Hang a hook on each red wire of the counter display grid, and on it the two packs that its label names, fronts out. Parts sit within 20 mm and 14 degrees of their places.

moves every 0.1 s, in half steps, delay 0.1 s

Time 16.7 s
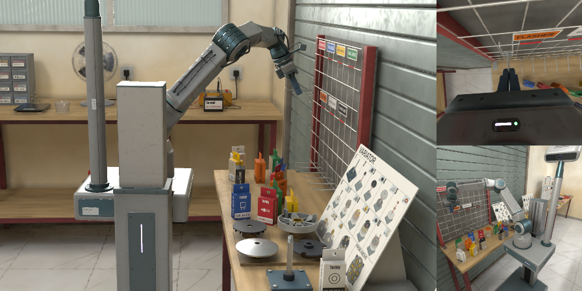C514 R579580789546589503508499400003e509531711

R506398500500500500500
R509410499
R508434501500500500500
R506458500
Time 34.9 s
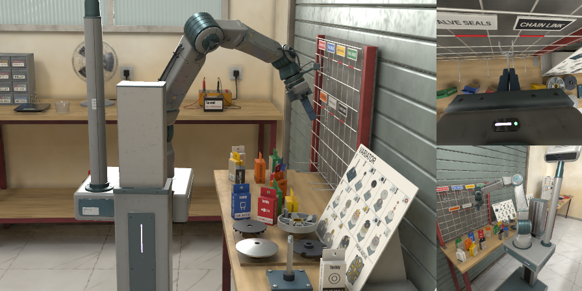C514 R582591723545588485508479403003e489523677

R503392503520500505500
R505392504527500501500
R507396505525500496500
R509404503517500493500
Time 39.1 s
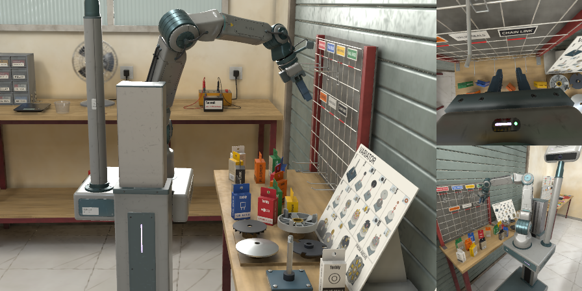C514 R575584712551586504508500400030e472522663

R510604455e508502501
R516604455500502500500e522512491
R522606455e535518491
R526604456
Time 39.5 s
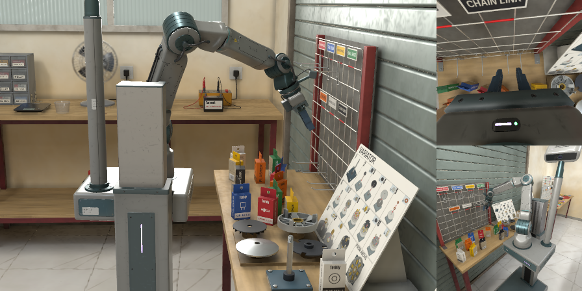C514 R579607702550586503507500400030e477524663

R525602460e548522496
R527602459e554532485
R530596464e558542480
R531588473e557544484
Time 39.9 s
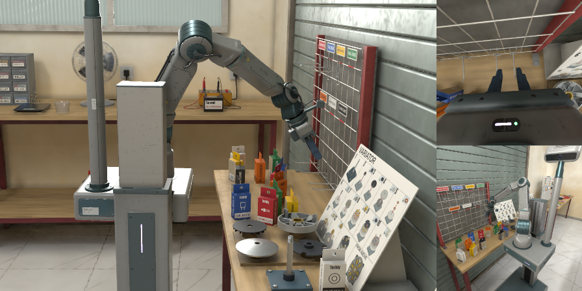C514 R585628694550586503507500400030e488531659

R526566486e547534493
R519544494e534524499
R509522499e519512500
R503508499e506506500
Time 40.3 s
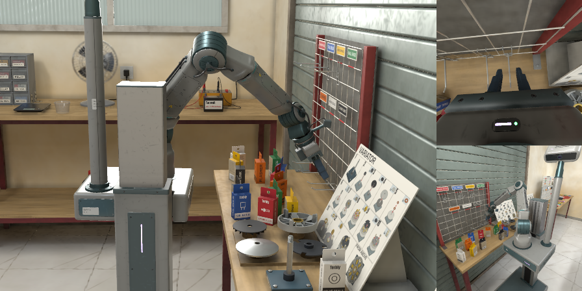C514 R589639692550586503507500400030e495537658

Re502500501
hold
hold
hold
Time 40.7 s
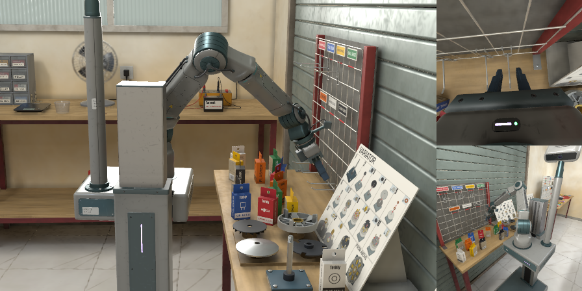C514 R589639692550586503507499400030e496537658

hold
R506516502
R512534502
R516550503
R514554503e534540489
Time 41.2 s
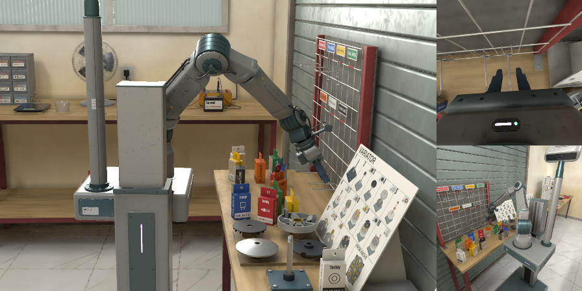C514 R590644692550586503507499400030e500540658

R509546503e528546476
R506534500e518536479
R504518499e510518491
hold
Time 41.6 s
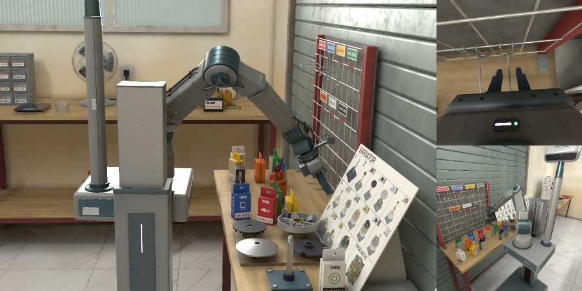C514 R592653693550586503507499400030e504547655

hold
R498498499498500499470
hold
R500500500
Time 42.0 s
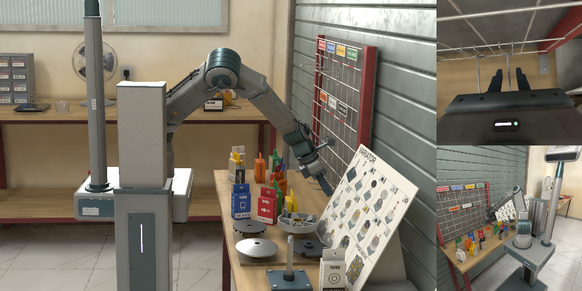C514 R592653693551586503507499400013e504547655

hold
hold
hold
R500492500
R500484500
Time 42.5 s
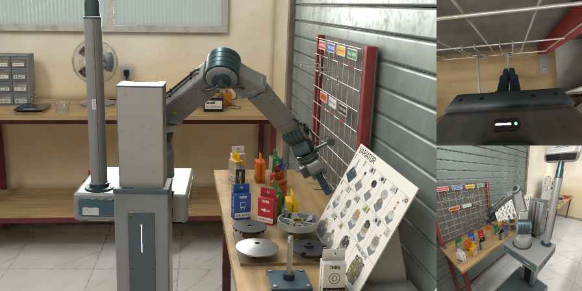C514 R592652693550586503507499400003e504547655

R500476500
R496474499
R485474499
R475472498
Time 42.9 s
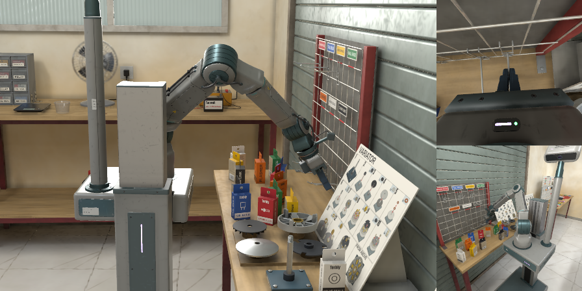C514 R591647693551586502507499400003e501544656

R473456497
R477436498498498495500
R482414498493500483500
R484396497490500473500
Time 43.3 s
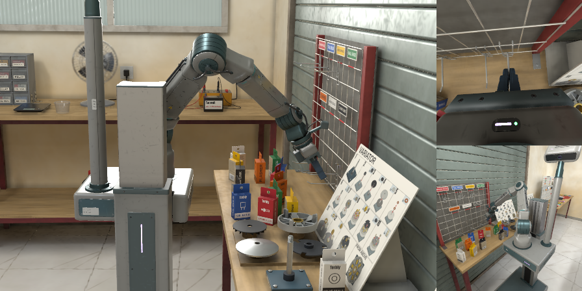C514 R586634692555583501507496400003e491534658

R492390497489500477500e429426558
R501394496488500487500e442446550
R506408496487502508500e467478516
R501422496486504527500e493504489
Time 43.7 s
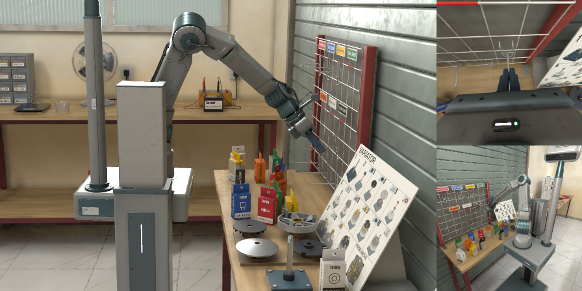C514 R586612691562578493506486401003e479523667

R494422498491502533500
R493410502497500527500
R493396502500500517500
R495390496494500504500
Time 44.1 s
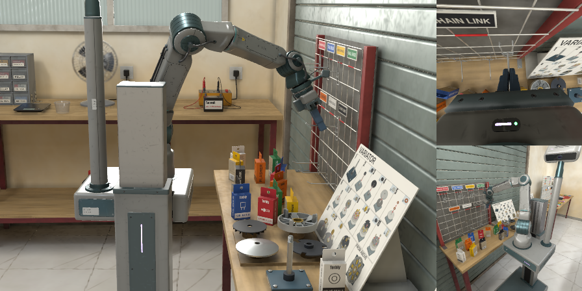C514 R585593691546588489508484402003e478523665

R499388497495500496500
R502388505511500498500
R507392505525500502500
R513402500527500503500
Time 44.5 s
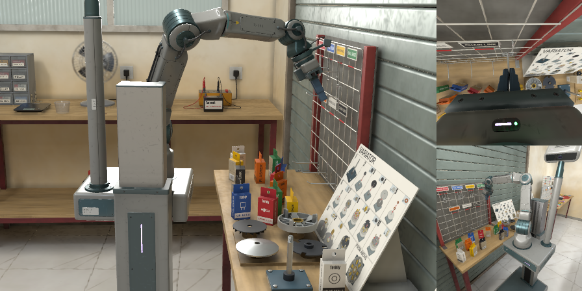C514 R585570691546588495508490401003e475522665

R513416505518500502500
R509438505
R508462503503502499500
R504482499
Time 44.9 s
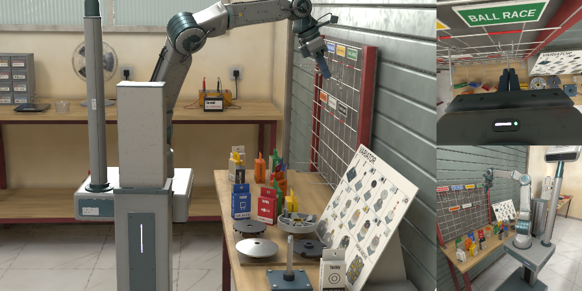C514 R587556692546589502508499400003e478523666

hold
hold
R500500500
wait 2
R512498502
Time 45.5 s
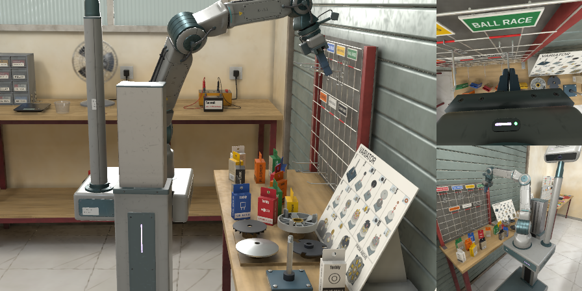C514 R587555692546589502507499400003e478523666

R521498505
R523500506
R518502502
R511506500
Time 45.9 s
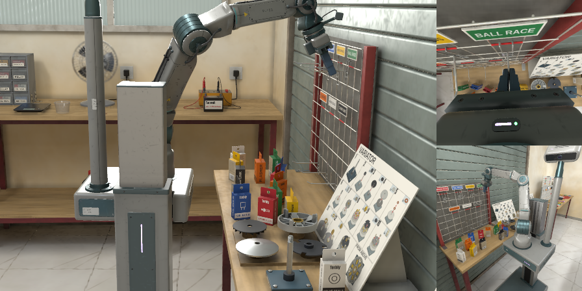C514 R591555693546589502507499400003e483525667

R506514500
R502518501499500496500
R502518501500500494500
R500514500500500494500
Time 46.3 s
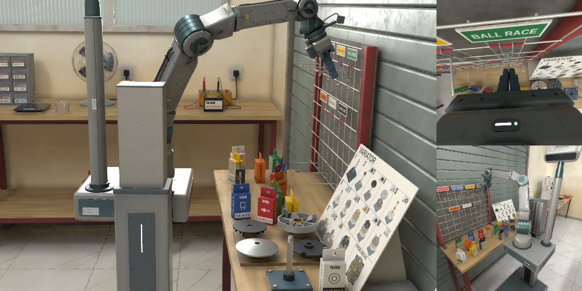C514 R592558693548588502507498400003e482525666

R502510501499500496500
R502504501501500496500
hold
hold
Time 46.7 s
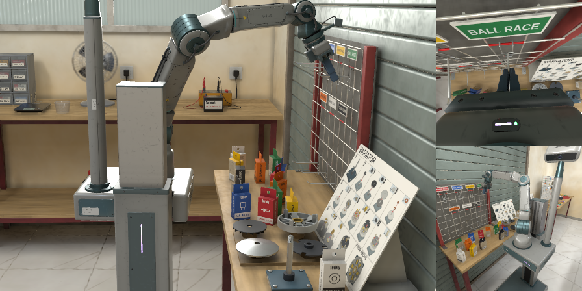C514 R593560693550586503507499400003e481525665

R500500500500500500527
hold
hold
hold
